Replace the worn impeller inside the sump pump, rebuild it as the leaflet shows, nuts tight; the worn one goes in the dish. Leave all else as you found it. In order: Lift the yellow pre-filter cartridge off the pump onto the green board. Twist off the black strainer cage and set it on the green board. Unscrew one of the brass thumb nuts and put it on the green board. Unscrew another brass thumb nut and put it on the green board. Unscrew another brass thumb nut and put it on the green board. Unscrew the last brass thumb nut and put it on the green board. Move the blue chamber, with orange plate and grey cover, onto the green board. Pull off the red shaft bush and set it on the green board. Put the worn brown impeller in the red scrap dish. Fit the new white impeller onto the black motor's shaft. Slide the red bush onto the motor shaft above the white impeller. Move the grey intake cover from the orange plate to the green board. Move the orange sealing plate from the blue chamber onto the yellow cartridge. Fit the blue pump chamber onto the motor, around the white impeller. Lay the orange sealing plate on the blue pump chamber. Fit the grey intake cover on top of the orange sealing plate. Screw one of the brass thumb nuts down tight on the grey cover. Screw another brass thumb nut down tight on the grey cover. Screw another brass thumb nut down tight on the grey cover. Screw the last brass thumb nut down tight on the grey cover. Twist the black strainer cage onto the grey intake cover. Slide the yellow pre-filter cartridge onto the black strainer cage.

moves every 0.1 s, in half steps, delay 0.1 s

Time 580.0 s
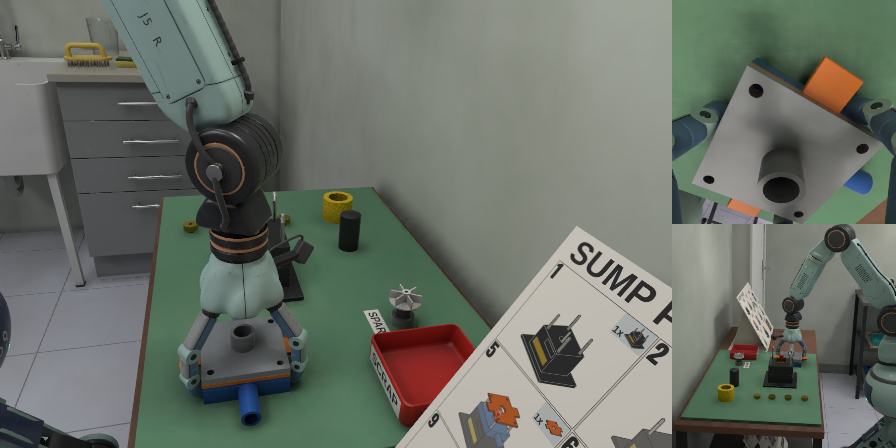C526 R479597360500600500526500403104t500444647i554530647m446530647e433463372

Rt500498500i502501500m498501500
Rt500496500i503502500m497502500
Rt500487500i508505500m492505500
Ri509506500m492506500
Ri504503500m496503500
Rt500497499
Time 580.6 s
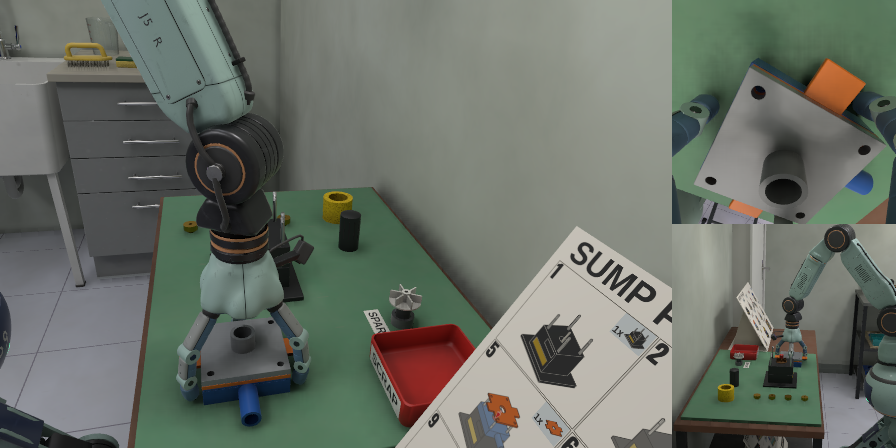C526 R479598360500600500526500403126t500431647i563536647m438536647e433463371

hold
hold
hold
R500486500
R500472500
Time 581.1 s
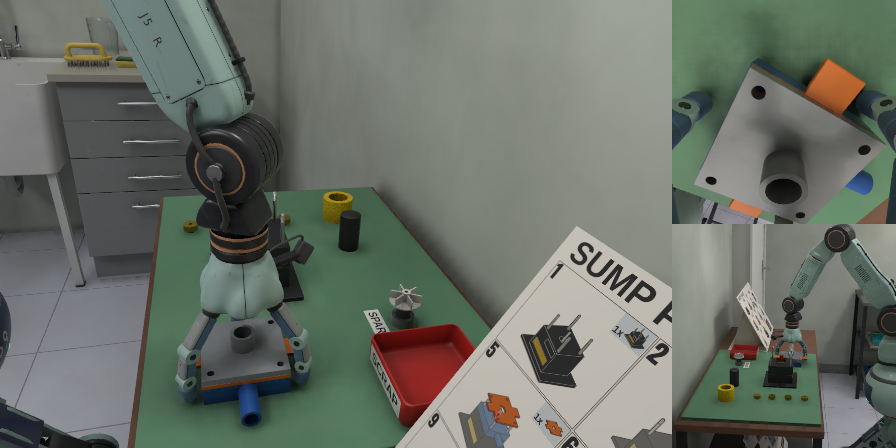C526 R479597360500600500526500403126t500430646i562535647m438535647e433463371

R498464501
R500462500
R500462500
R500462500
R500462500
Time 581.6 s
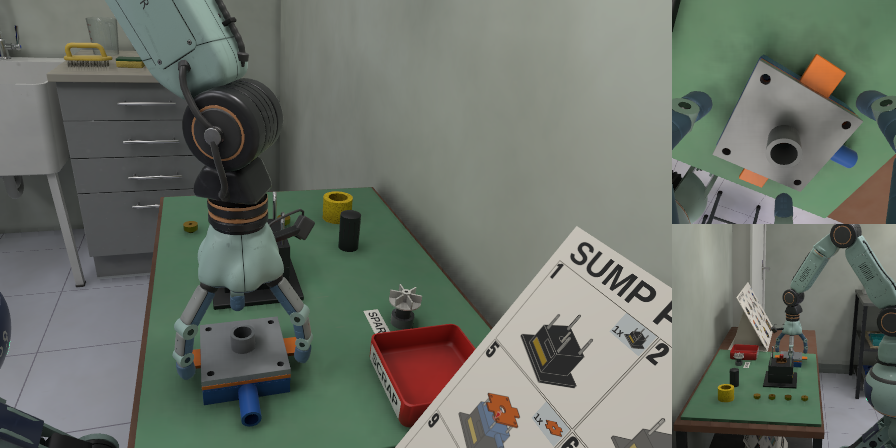C526 R479587360500600500526500403126t500430646i562535647m438535647e425457373

R500462500t500503500i497498499m503498499
R500460507
R499460513t500505500i497498499m504498499
R499462520i496498500m505498500
R500464526t500508500i495497500m505497500
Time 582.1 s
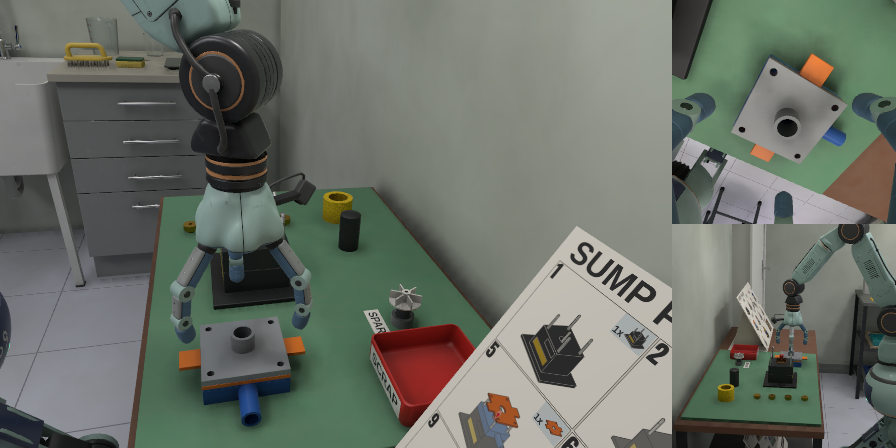C526 R478578362500600500526500403119t500433646i558533646m442533646e419453374

R499468532t500502500i495497500m506497500
R498472534t500507500i495497500m505497500
R498474537t500507500i495497500m505497500
R498476537t500509500i495497500m505497500
R498478537t500507500i495497500m505497500
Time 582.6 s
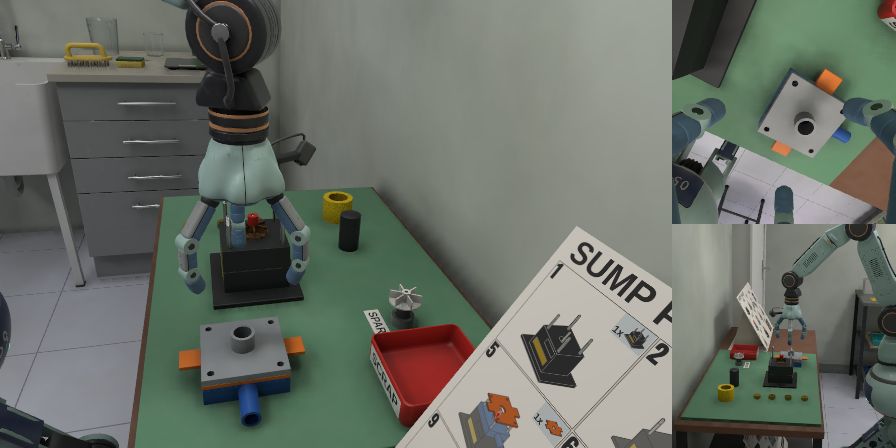C526 R478569370500600499526499403101t500442646i551529646m449529646e413450377

R497480540t500506500i495497500m505497500
R496484541t500506500i495497500m505497500
R497488543t500506500i491495500m505497500
R498490544i495497500m505497500
R498494544t500504500i492495500m509495500
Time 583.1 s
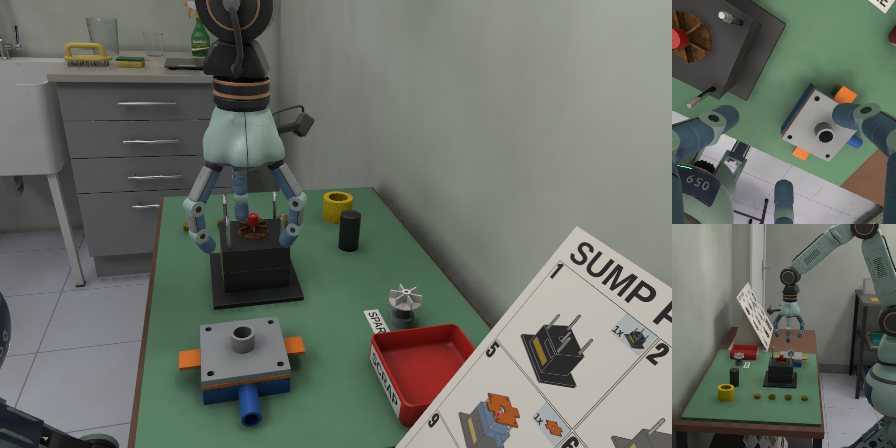C526 R477564381500600499526499403083t500452646i543525646m457525646e409449380

R498496544t500505500i496498500m504497500
R498496544t500510500i491495500m508495500
R498498544t500502500i497499500m503499500
R498500544t500506499i492495499m509495499
R498500544t500505500i496498500m504498500
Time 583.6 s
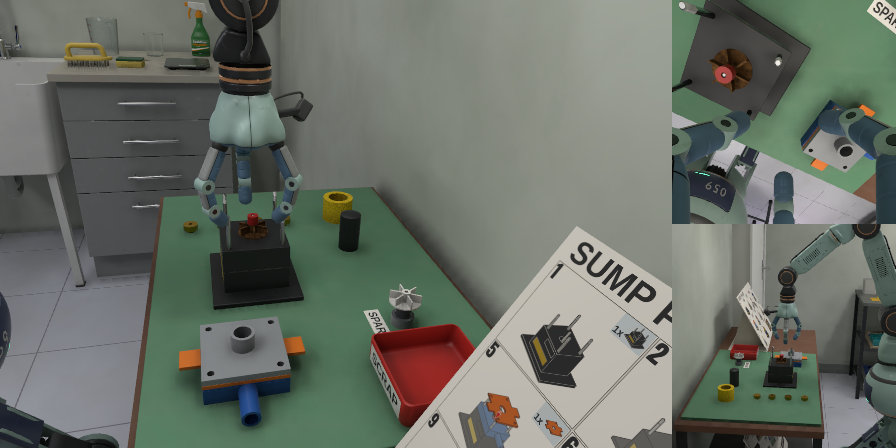C526 R476563393500600499526499403063t500461647i534520646m465520646e408448382

R498500544t500510500i492495500m508495500
R496500545t500500501i499500500m501500500
R496502545t500504499i493496499m507496499
R497504540t500505500i492496500m507496500
R498504537t500502500i499499500m501499500
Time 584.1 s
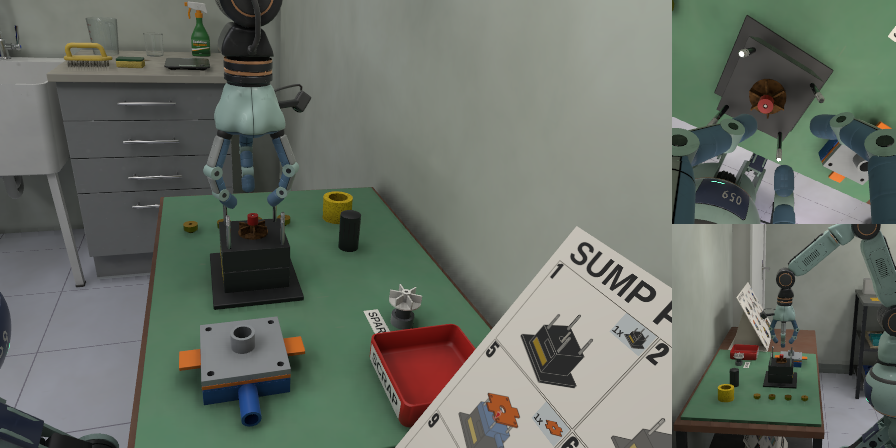C526 R475563405500600499526499403049t500467647i528516646m472516646e409449385

R500502522t500506498i494496498m506496498
R500502507t500504501i497498501m503498501
Rt500503501i497499501m502499501
Rt500502501i499499501m501499501
Rt500503499i497498499m503499499
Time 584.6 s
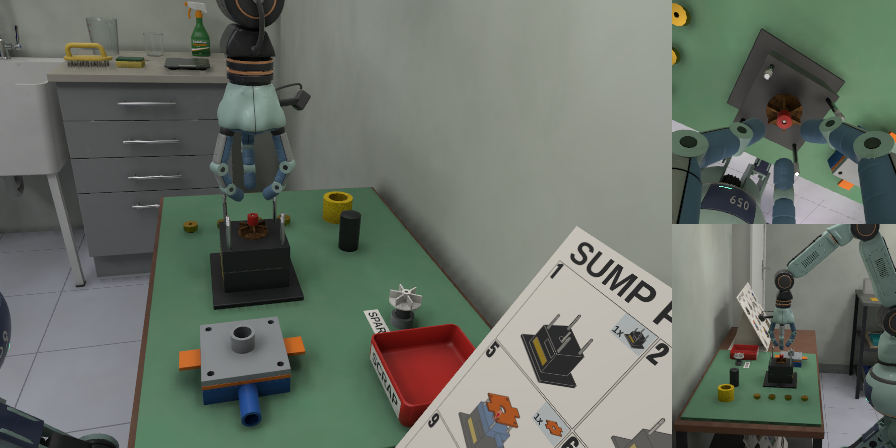C526 R475564410500600499526500403033t500474647i521512646m479512646e410450386

Rt500502500i499499500m501500500
Rt500503499i497498499m503498499
Rt500500501i501500501m499500501
Rt500502499i497498499m503498499
R500510500t500500501i500500501m499500501
R499526498t500502499i497499499m502499499
R499540498t500500501i501501501m500500501
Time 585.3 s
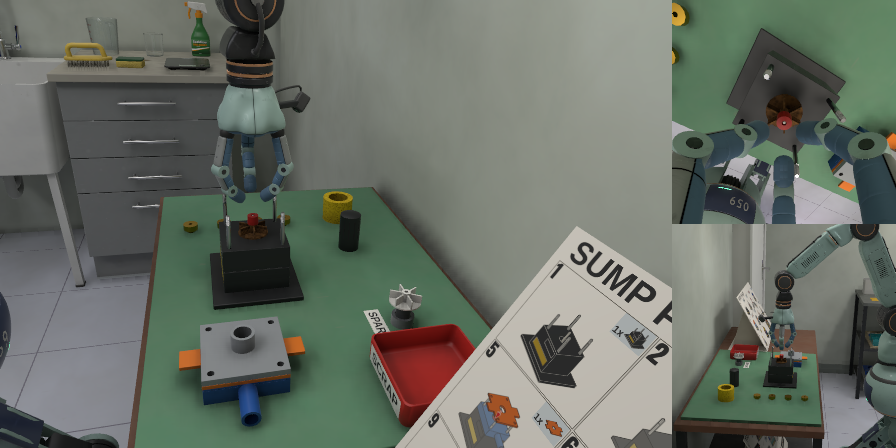C526 R475566410500600500526500403027t500478646i518510646m481511646e411450387

R500544500t500503499i497498499m503499499
R500536500t500500501i500500501m500500501
R500522500t500505500i496498500m503498500
R500510500
Rt500505500i495498500m504498500
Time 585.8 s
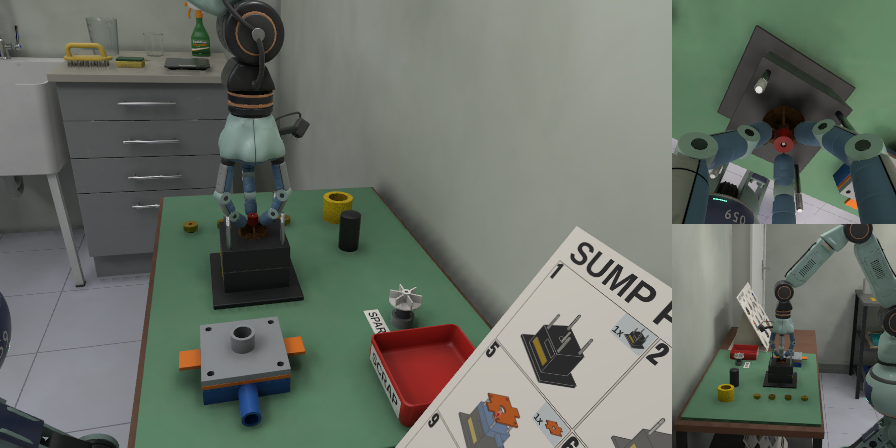C526 R475574410500600500526500403022t500481647i515509647m483510646e415453388

Rt500505500i496498500m504498500
Rt500505500i496497500m504498500
Rt500503500i495497500m504498500
Rt500501499i499499499m501500500
Rt500505497i494496496m505497497
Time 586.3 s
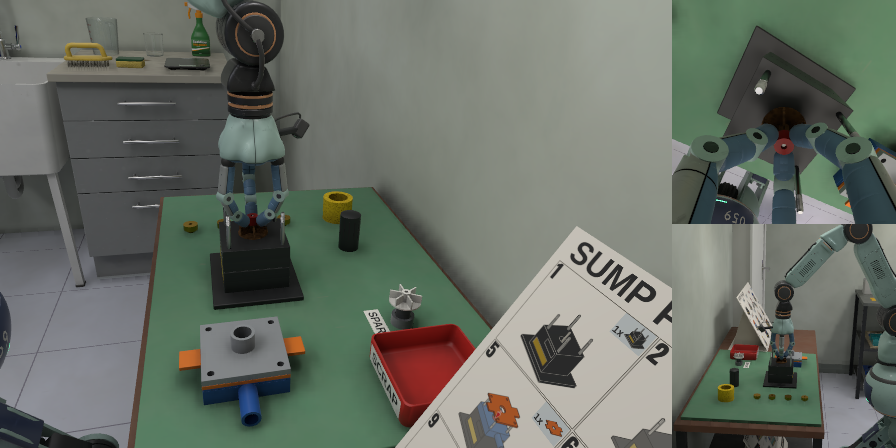C526 R475574410500600500526500403013t500486647i512507648m487507647e415453388

R500492500t500509495i490494493m509495494
R500478500t500511495i487492492m512493493
R500466500
R500462500t500509496i488493494m510494495
R513464499t500507497i491495495m507496496
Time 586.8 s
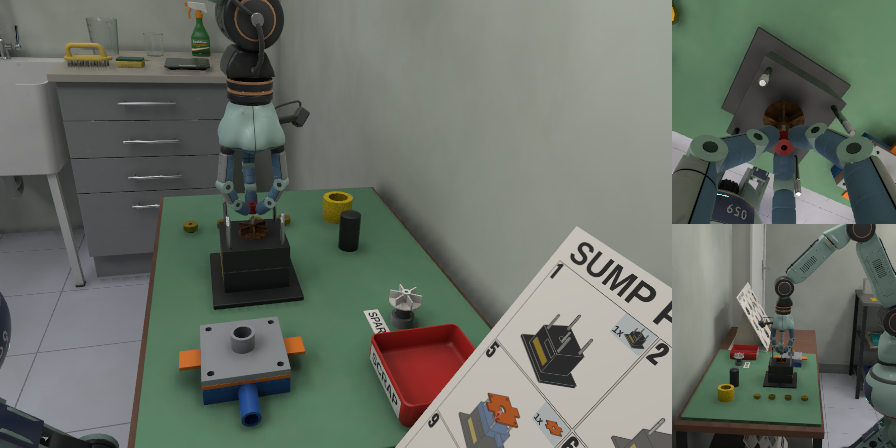C526 R475568410500600500526500403010t500487646i511506646m488507646e412451387

R531466499
R559484500
R585506499
R593532499
R588552500t500508496i490494494m510495495
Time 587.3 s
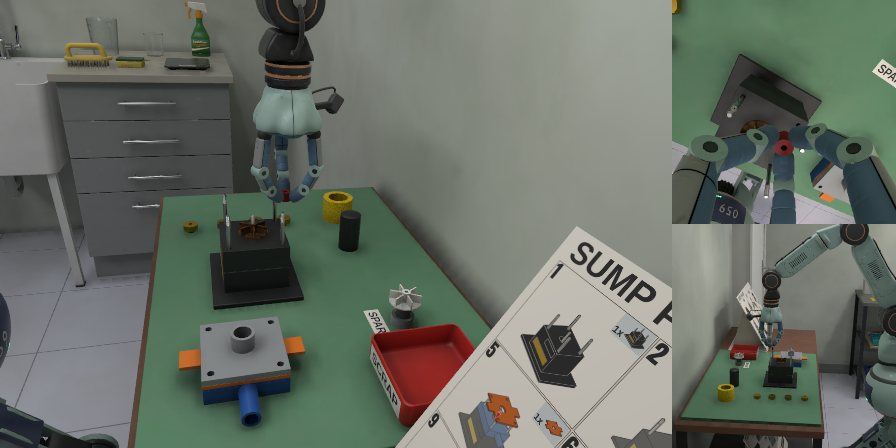C526 R490565410499600500526500403011t500487646i511507646m488507646e419454388

R583566499t500509496i489493494m511494495
R581574500t500510495i488492493m512493494
R579580501
R577582500
R562576500i488493493
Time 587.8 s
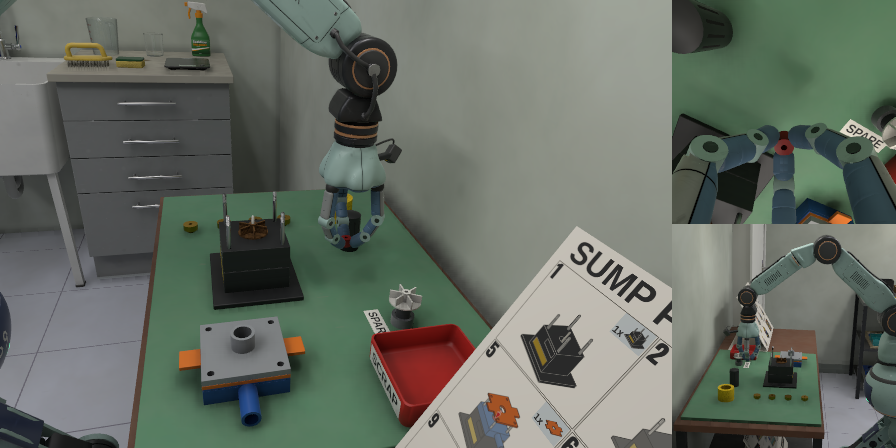C526 R512584410499600499526500403010t500487646i511506646m488507646e440472393

R545568499
R526554500
R509538499t500509496m510494494
R500522500t500506497i491495495m507496496
hold
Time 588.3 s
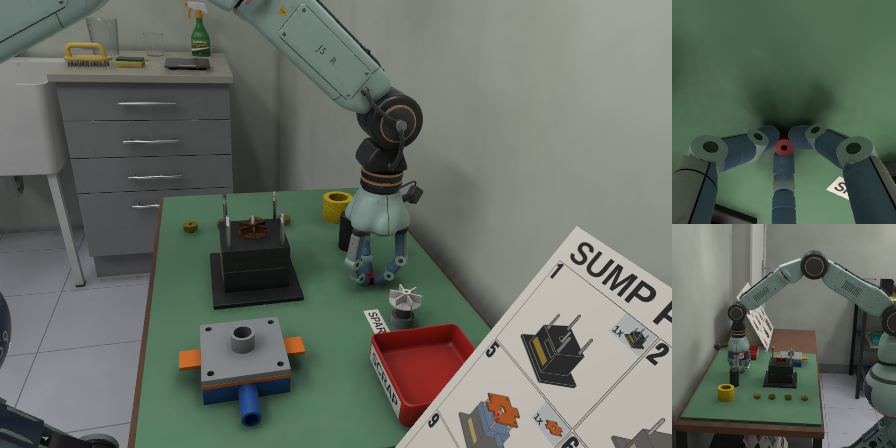C526 R521598410500600500526500403010t500487646i511506646m488507646e451487394

Rt500507497m509495495
Rt500508496i489494494m511494494
Ri490494495m510494495
R498504501t500504499i495497498m505497498
R498502501t500499500i501500500m499500500
Rt500497500i502501500m498501500
Rt500495500i504502500m496502500
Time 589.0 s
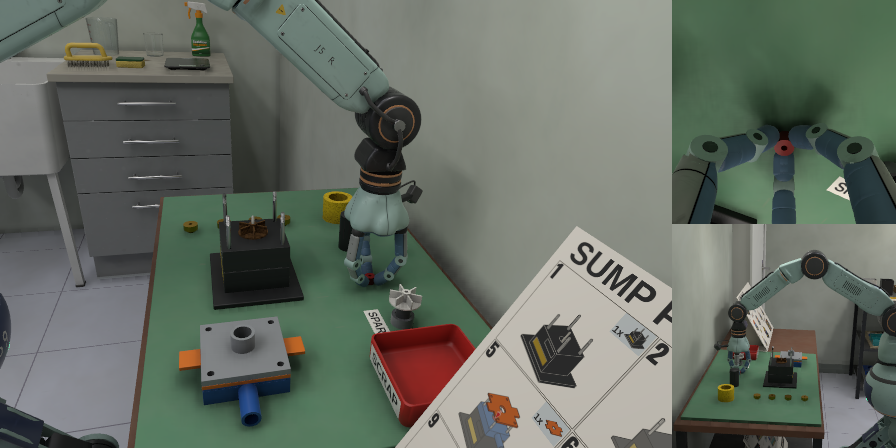C526 R521598410500600500526500403013t500486646i512507646m487508646e451487394

Rt500491500i509505500m492505500
Rt500490500i510505500m491505500
Rt500490501i510505501m491505501
Rt500493501i507504501m493504501
Rt500497501i503501501m498501501
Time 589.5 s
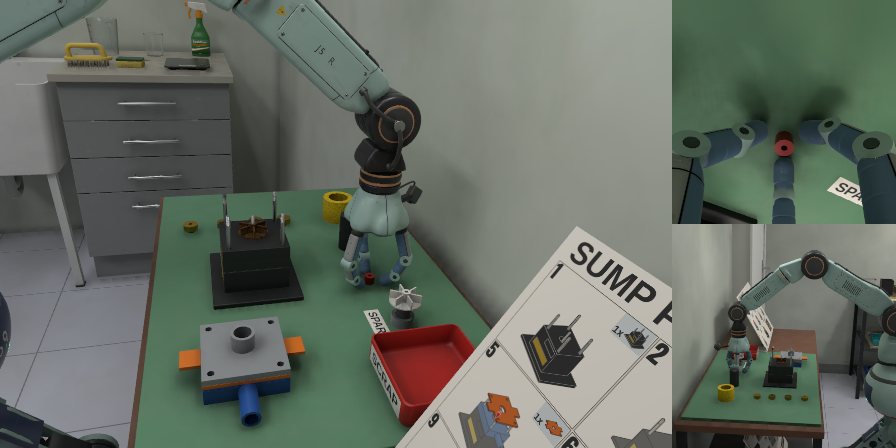C526 R521598410500600500526500403032t500476646i520512646m479512646e451487394

Rt500504499i495497499m505497499
Rt500509497i489494496m511494496
R500502500t500511497i487493495m513493495
hold
R500482500t500495503i507504504m494503504
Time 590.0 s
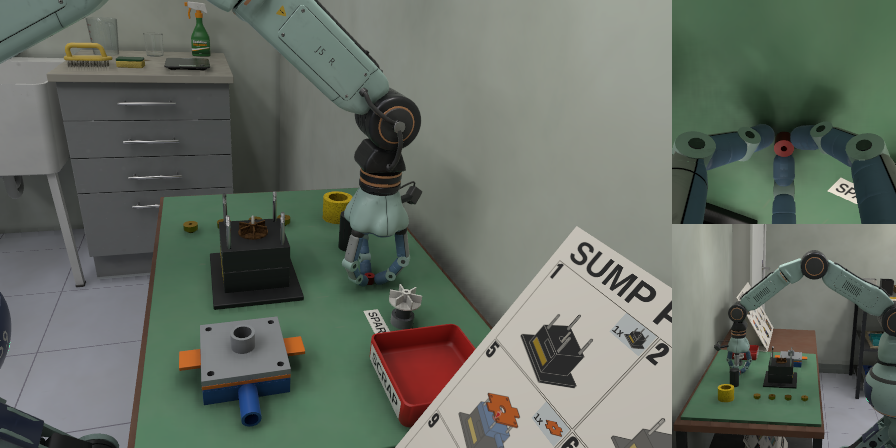C526 R521599410500600500526500403014t500484644i512507643m487507643e451487394

R500460500t500490504i511507505m490506505
R486440500500506500500t500490502i513507504m488507504
R467428500500512500500t500495500i506503501m494503501
R448420500500516500500t500499500i502501500m499501500
R429418501501522502500
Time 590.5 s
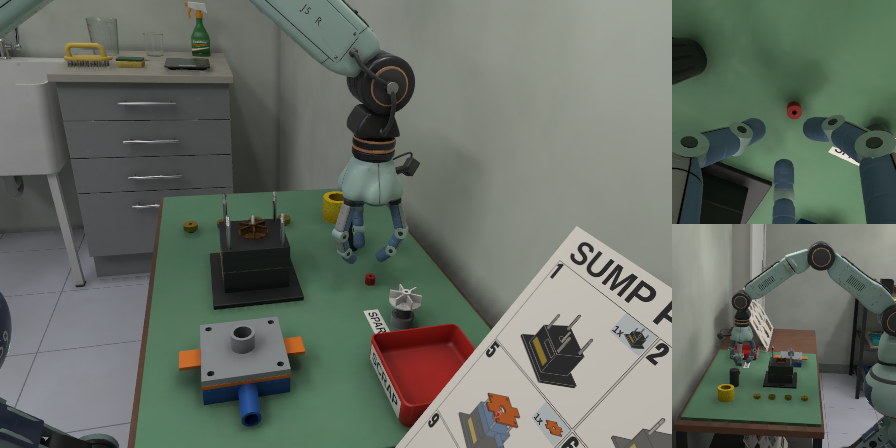C526 R516584410500600500520500402037t500474646i523513647m477513647e446478393

R422420501501526502500i499500500
R423426500499528503500
R431444500499528503500
R435462502499528503500
R425478501498526501500
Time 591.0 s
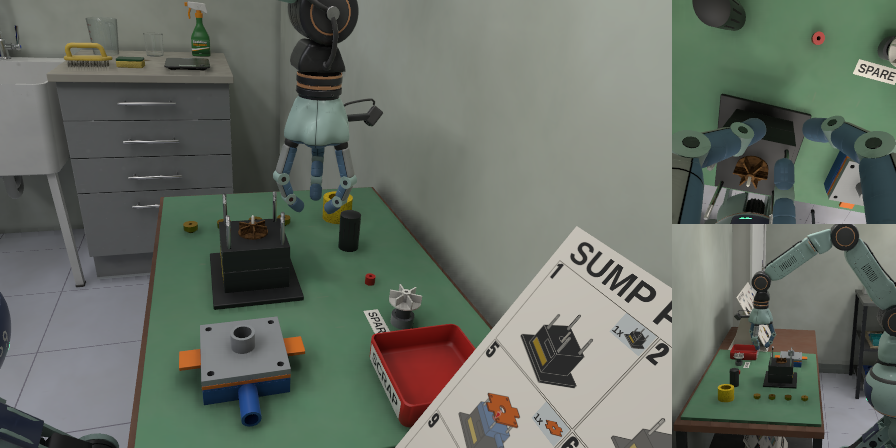C526 R496566410500600500495500400035t500475647i522513647m478513647e426459390

R407488501500526500500
R415494501501524502500
R435498499499518503500
R464500500499510503500
R487500501
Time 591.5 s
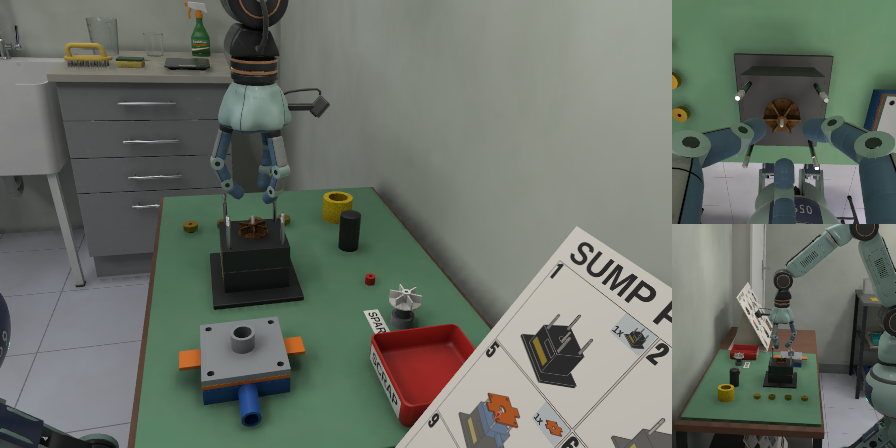C526 R475564410500600500474500403035t500475647i522513647m478513647e410450386

hold
R502500499500500500500
hold
R500502500
R500516500
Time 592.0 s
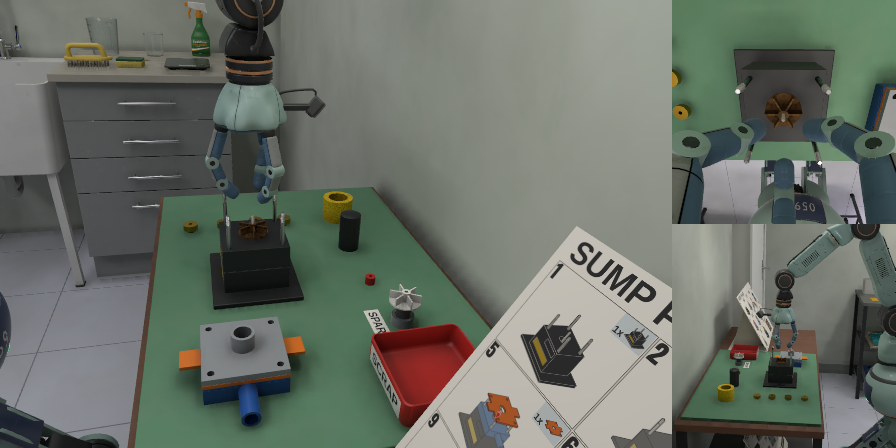C526 R475564410500600500474500403035t500475647i522513647m478513647e410450386

R502536499
R502552499
R502560499500502500500t500503500i497498500m502498500
R500548500t500506500i495497500m505497500
R500528500
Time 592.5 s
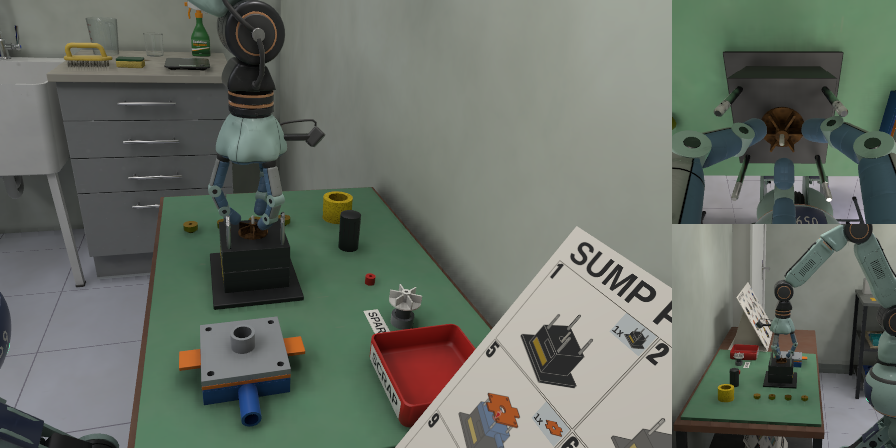C526 R475575410500600500473500404033t500476647i521512647m479512647e415453388

R500512500t500506500i495497500m505497500
Rt500506500i495497500m505497500
Rt500506500i495497500m505497500
Rt500507499i495497499m501500499
Rt500507499i495497499
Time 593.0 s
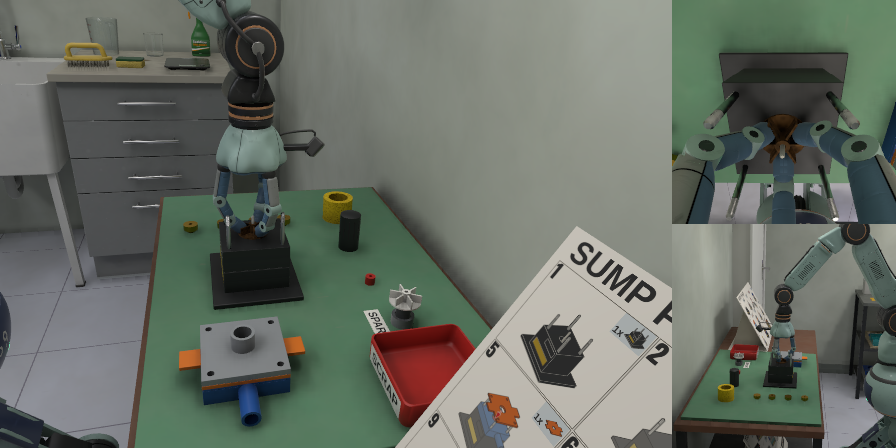C526 R475577410500600500473500404018t500483648i514508647m485508647e418454389

Rt500508498i495497499
Rt500506499i499499500
Rt500510495i490493494m511494495
Rt500519489i479487485m522488487
Rt500527483i470481475m530483479
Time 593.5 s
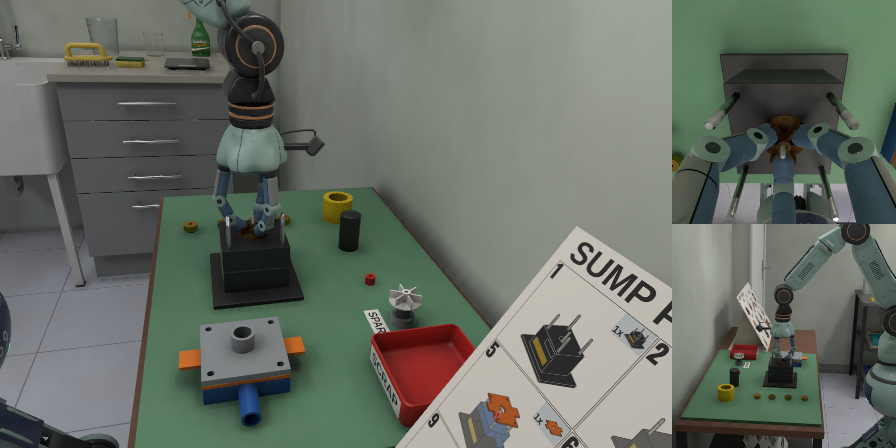C526 R475577410500600500473500404013t500486648i512508647m486508646e417454389

Rt500526483
hold
Rt500525484
R499492498
R499484498
R499476498
R499468498
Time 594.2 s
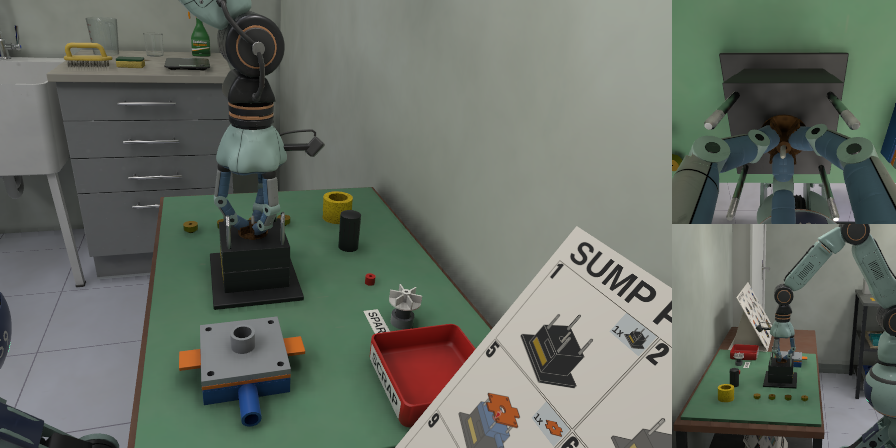C526 R475577410500600500473500404009t500488646i510507646m488506645e417453389

R499472498
R502472499
hold
hold
R500474500i473481477
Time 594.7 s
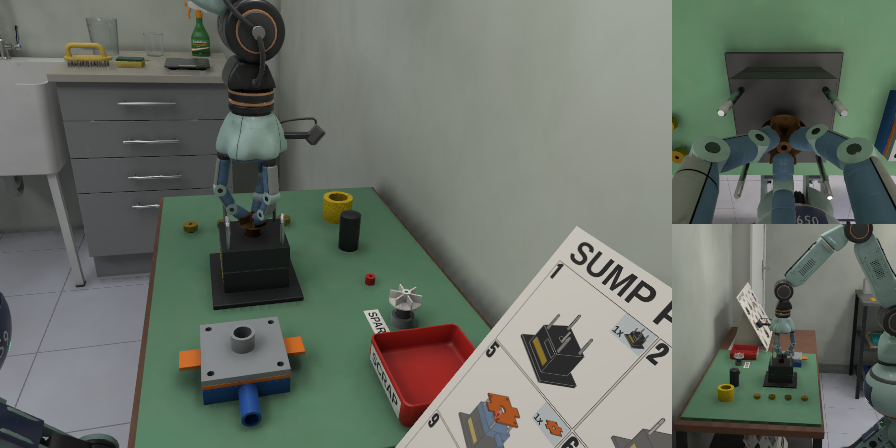C526 R475573410500600500473500404009t500488646i510507646m488506645e415452388

R500458500
R499434498
R499418498
R500426500
R501438497
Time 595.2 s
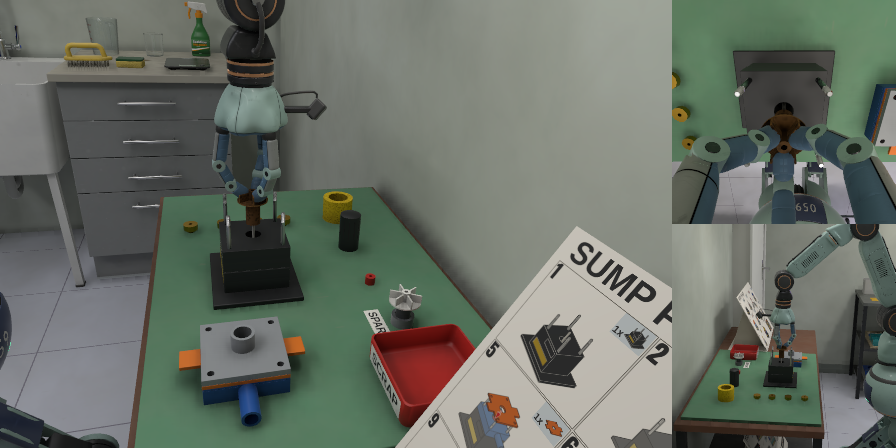C526 R476560410500600500473500404009t500488646i510507646m488506645e407448385

R516458485
R538488466
R564508444
R584516427
R591526420
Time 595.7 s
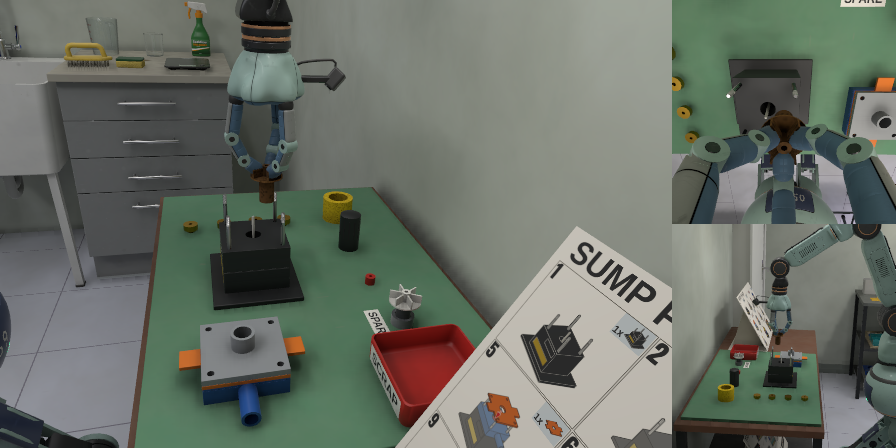C526 R483553403500600500473500404009t500488646i510507646m488506645e410449384

R589534421
R589540421t501524485i473480477
R591544420
R589544421
R589544421
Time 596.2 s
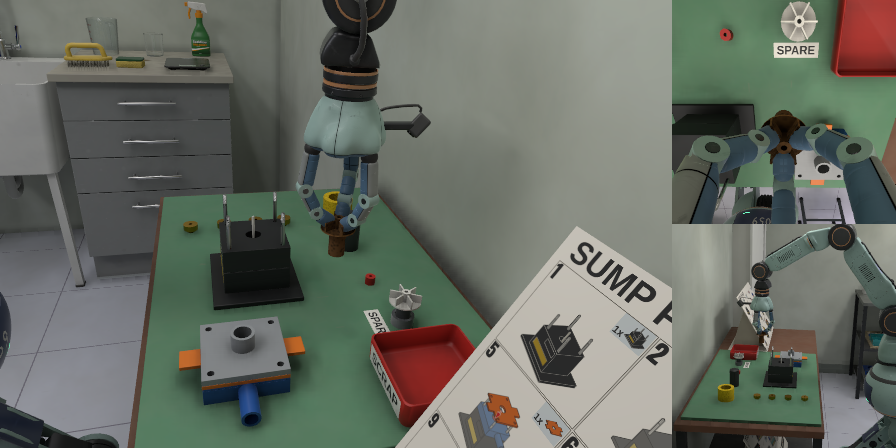C526 R508562382499600500473500404009t500488646i510507646m488506645e431461380

R589546421
R587550425
R571554440
R551558457
R525560476
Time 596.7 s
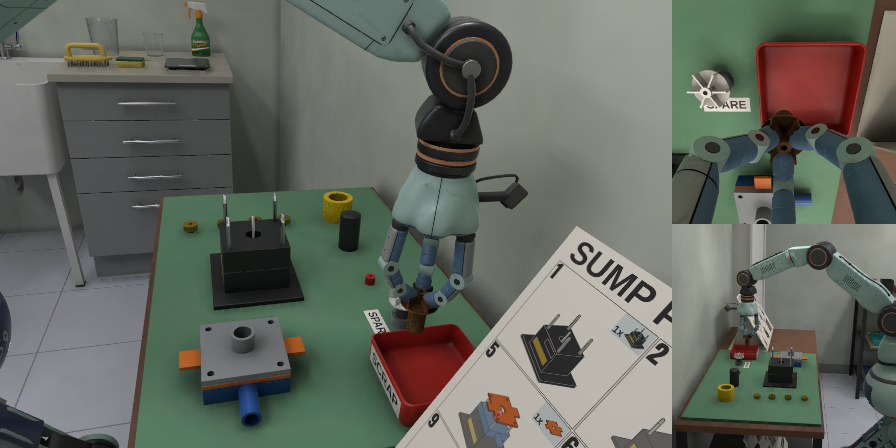C526 R531575362499600500473500404009t500488646i510507646m488506645e451482371

R508558495
R501544502
R498528501t501519489i480483484m521488486
R500514500t501517490i482484486m518490488
Rt501518490
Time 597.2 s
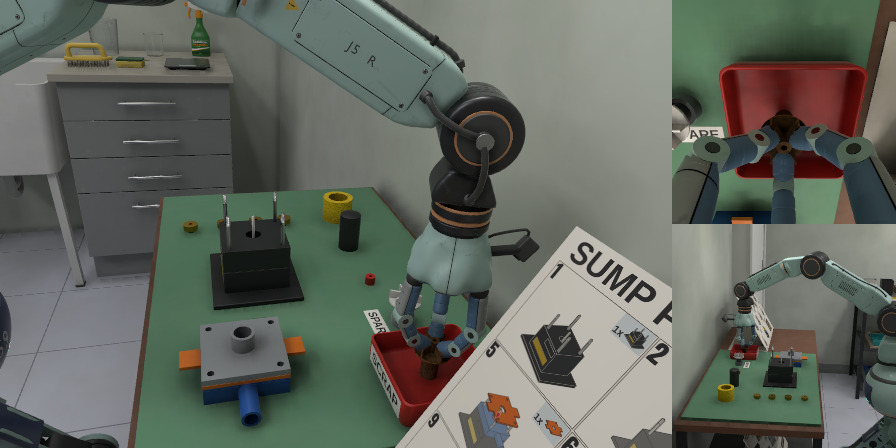C526 R535588359500600500473500404009t500488646i510507646m488506645e456491369

Rt501521488i479482483m521488485
Rt501523486i476481480m524487482
Rt501519489i480485485m520489487
R500502500t500507497i493494496m507496496
R500500500t500499500i501501500m499501500
Rt500497500i503502500m497502500
Rt500495500i504502500m496502500
Rt500482499i516508500m484510501
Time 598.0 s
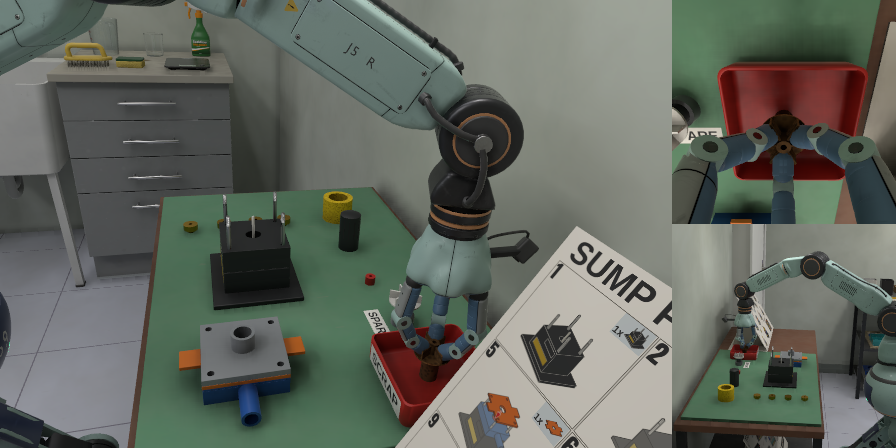C526 R535588359500600500473500404014t500485647i512508646m486507645e456491369

Rt500476499i521512500m478513501
Rt500480499i517509500m484510501
Rt500494500i507504500m495503500
Rt500502500i500500501m502499500
Ri498499500
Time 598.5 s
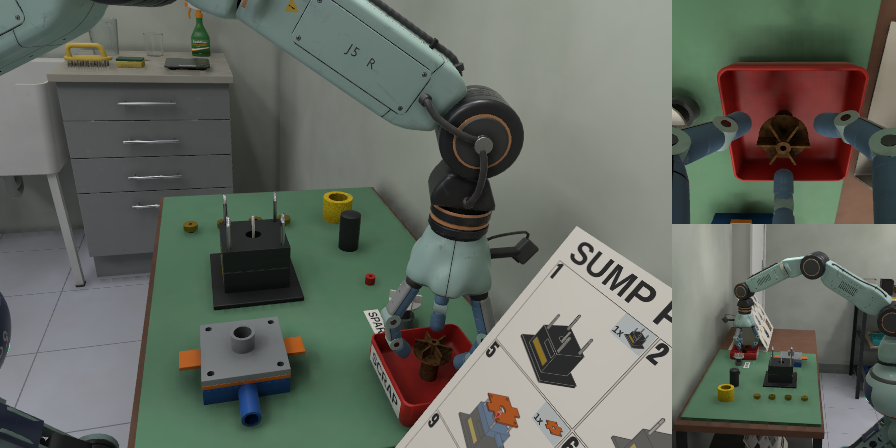C526 R535588359500600500473500404059t500462646i531518646m467518646e456491369

Rt500502500
hold
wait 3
R500476500
R499456503t500504500i497498500m503498500
R496456517500498500500
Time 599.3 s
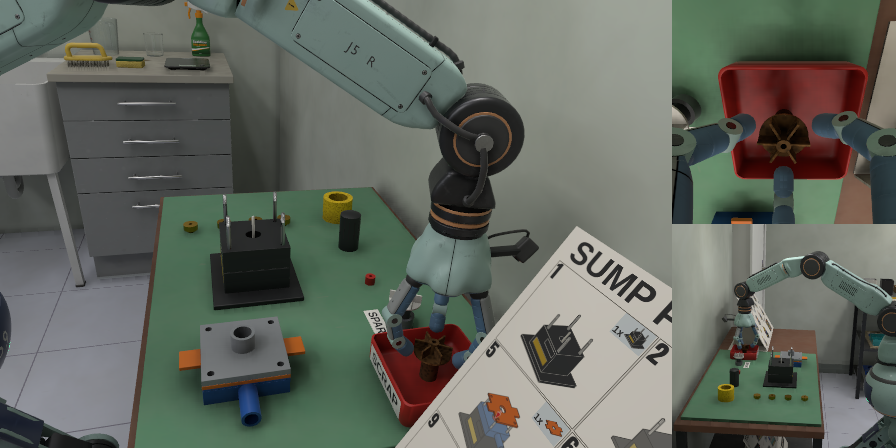C526 R535586359500600500473500404053t500466646i530517646m470517646e455490369

R492472536i496498500m504498500
R490486561t500504500i496498500m504498500
R488498581t500504501
R485506591i496498501m503498501
R486510588t500501499i497498499m503499499
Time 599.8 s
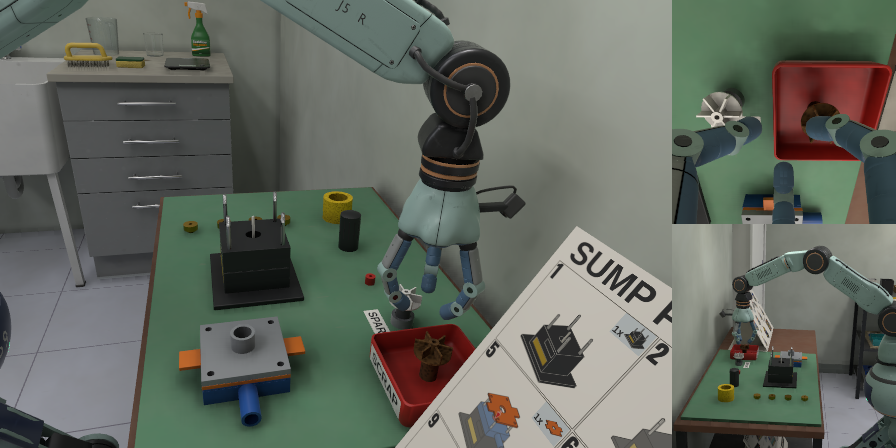C526 R532579371500600500474500403041t500472646i525514646m475514646e452484375

R489508567500498500500t500510496i486492495m514492495
R492506546t500505499i494497498m506497498
R496502524t500510497i488493495m511494495
Rt500495502i507504503m494504503
hold
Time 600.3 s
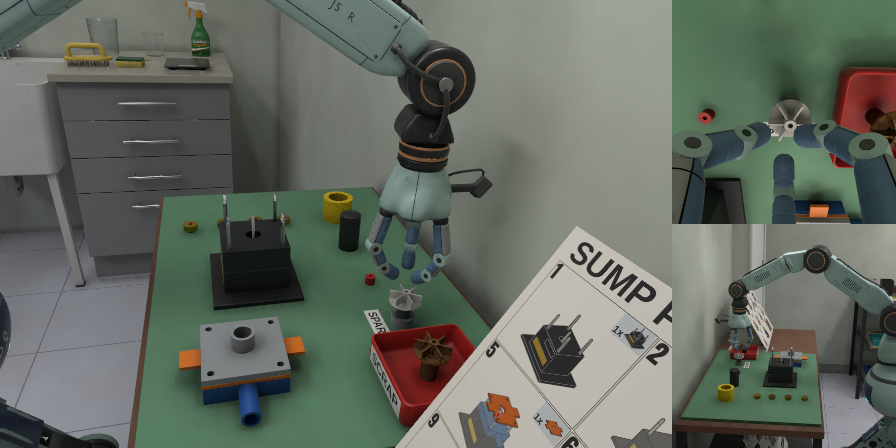C526 R529581387500600499475499403017t500481644i513508643m486508643e451483383

hold
Rt500498501
hold
hold
R502502499
R503508493500502500500
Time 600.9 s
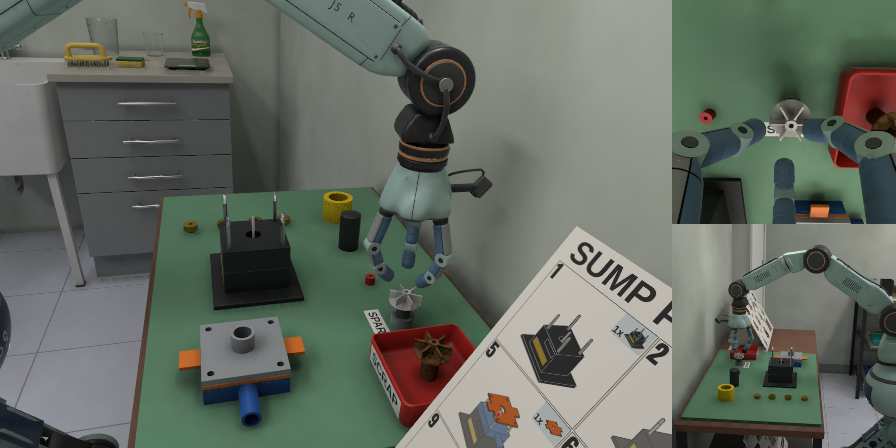C526 R530581387500600500475500403035t500475646i522513647m479513646e451483383

R506518487t500505500i496497500m504497500
R505532490
R502540496t500505500i496497500m504497500
R500530500t500505500i495497500m504498500
Rt500505500i495498500m504498500
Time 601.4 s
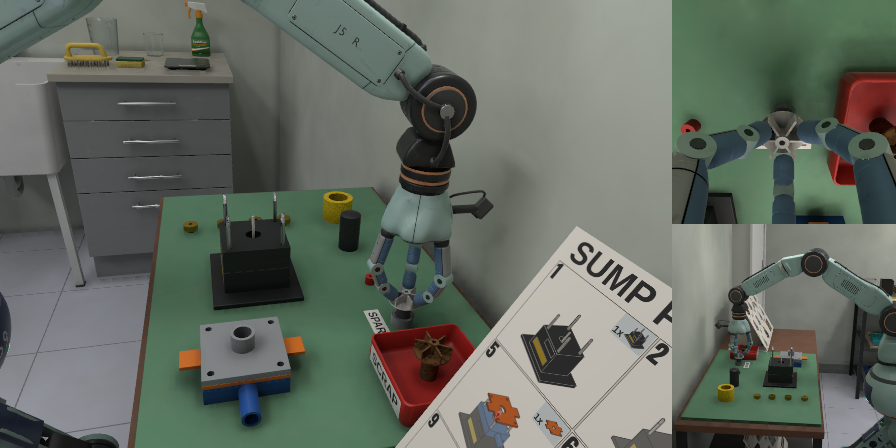C526 R530588385499600500474500403025t500480646i518510647m482510647e453486382

Rt500505500i495498500m504498500
Rt500505500i495497500m504498500
Rt500501500i495497500m505497500
Rt500500499i494496499m501500499
Rt500505498i494496497m506497497
Rt500512495i488493493m513493493
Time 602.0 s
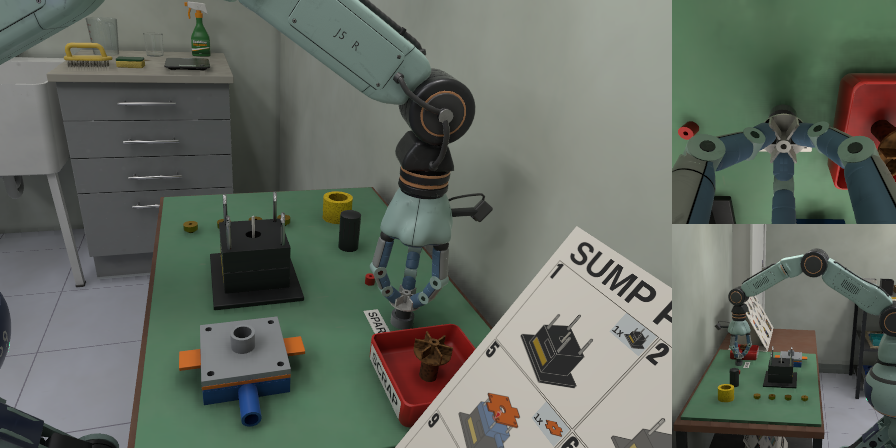C526 R530588385500600500474500403016t500483647i513507648m485508647e453487382

Rt500517492i482490488m519490489
Rt500516492i481489487m519490488
Ri481488487m519490488
Ri482488488
R500496500m518490489
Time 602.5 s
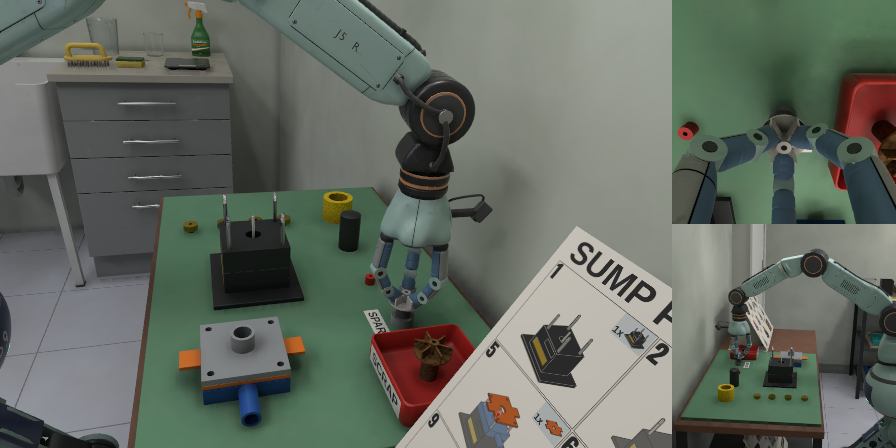C526 R530589385500600500474500403011t500487646i511507646m488507646e453487382

R500484500
R500470500
R500458500
R497452502
R478440510
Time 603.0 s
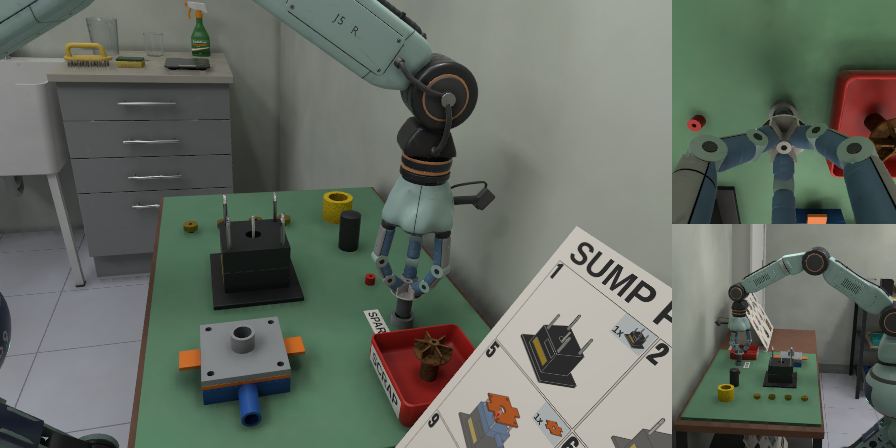C526 R530581385500600500474500403011t500487646i511507646m488507646e451483382

R455432522
R429432534
R410436542
R402440544
R399442546
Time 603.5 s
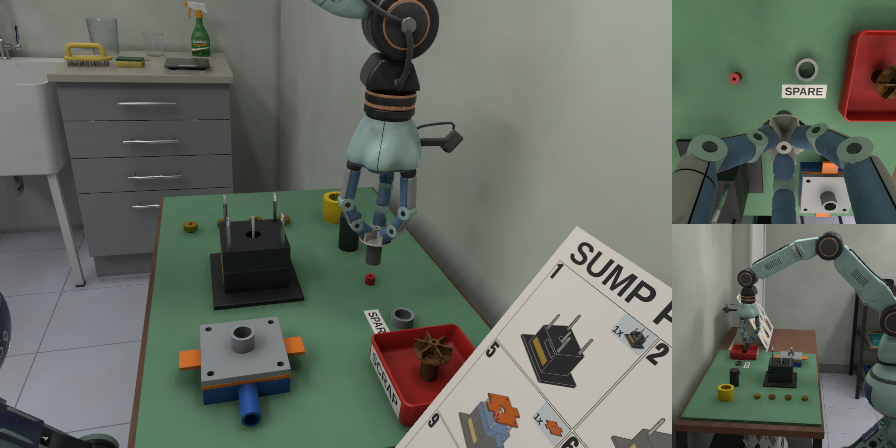C526 R513564393501600500474500403011t500487646i511507646m488507646e432463385

R400448548
R396454549
R394470550
R397486548
R420510538
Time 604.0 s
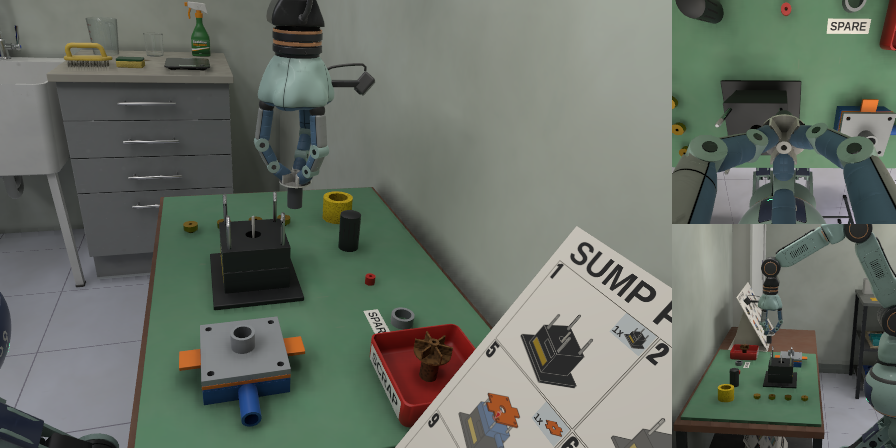C526 R488553404501600499474500403011t500487646i511507646m488507646e413451385

R447528525
R475526514
R493516504
hold
hold
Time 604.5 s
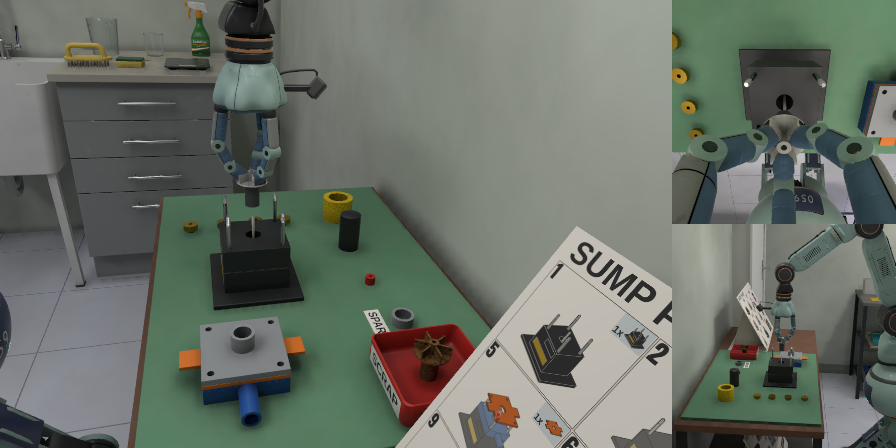C526 R475558410500600500474500403011t500487646i511507646m488507646e407448385

hold
R503510501
R503518501
R502518499
R502516499
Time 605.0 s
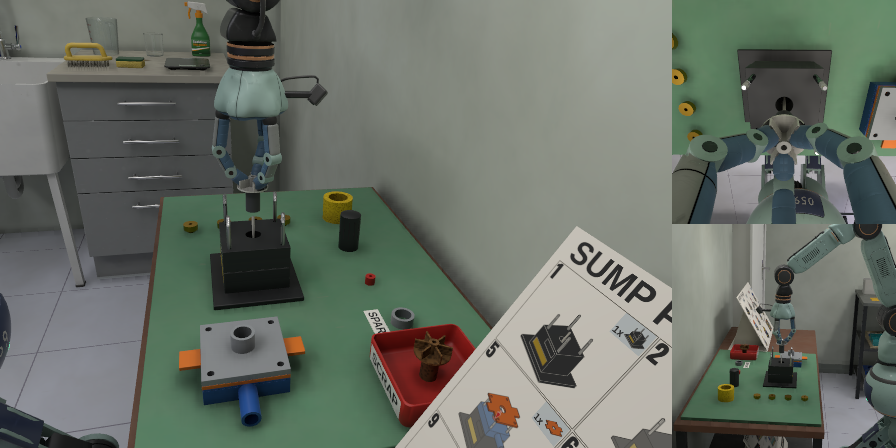C526 R476560410500600500474500403011t500487646i511507646m488507646e409449386

R500514500i483487487
R500512500
R500512500
R500512500
hold
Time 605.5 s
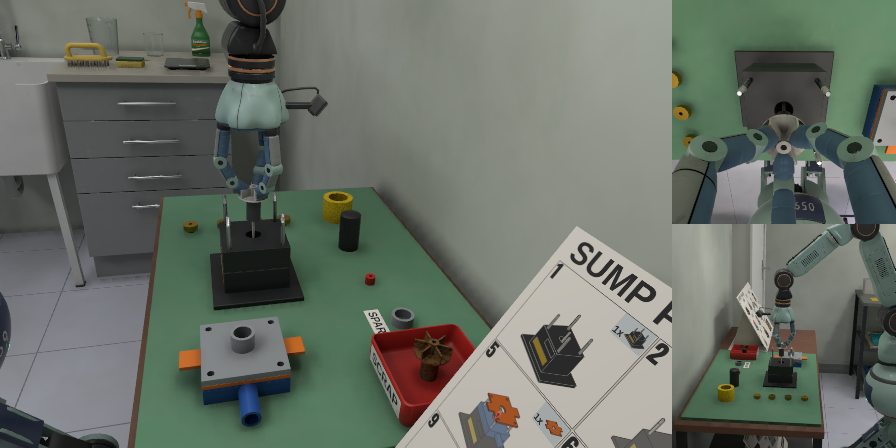C526 R476563410500600500474500403010t500487646i511506646m488506646e410450386

R500506500
hold
hold
R500520500t500520489i477485483m522487485
R500536500t500521488i476484482m523486484
R500544500
